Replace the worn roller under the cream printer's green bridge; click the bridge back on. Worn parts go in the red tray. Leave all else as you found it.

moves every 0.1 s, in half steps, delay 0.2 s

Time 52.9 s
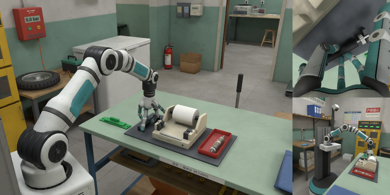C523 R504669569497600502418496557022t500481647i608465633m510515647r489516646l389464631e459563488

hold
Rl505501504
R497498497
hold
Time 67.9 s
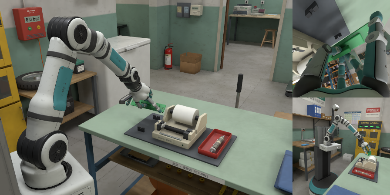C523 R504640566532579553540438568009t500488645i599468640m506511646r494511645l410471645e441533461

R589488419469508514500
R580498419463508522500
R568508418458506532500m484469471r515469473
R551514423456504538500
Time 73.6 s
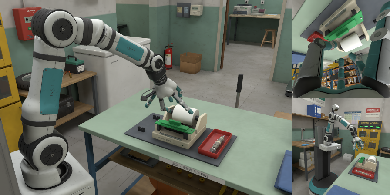C523 R528622520538586533546451574046t500469647i613463629m518525646r482525647l388464630e436525438

R475480468
R492494489
Rl498499498
R501500499
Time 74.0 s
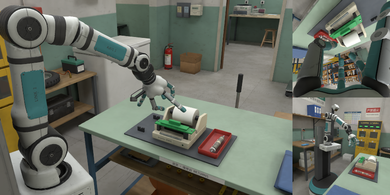C523 R520615510544582537543444571046t500469647i613463629m518525646r482525647l389464631e422523426

hold
hold
hold
hold
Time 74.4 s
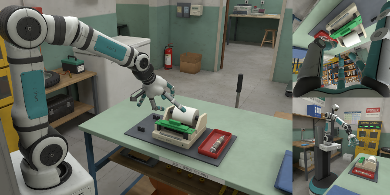C523 R520615510544582537543445571046t500469647i613463629m518525646r482525647l387463629e422523426

hold
hold
hold
hold
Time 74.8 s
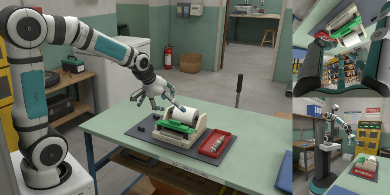C523 R520615510544582537543445571046t500469647i613463629m518525646r482525647l387463629e422523426

hold
hold
hold
hold
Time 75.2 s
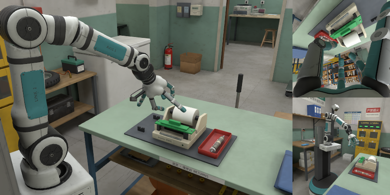C523 R520615510544582537543445571046t500469647i613463629m518525646r482525647l387463629e422523426

done
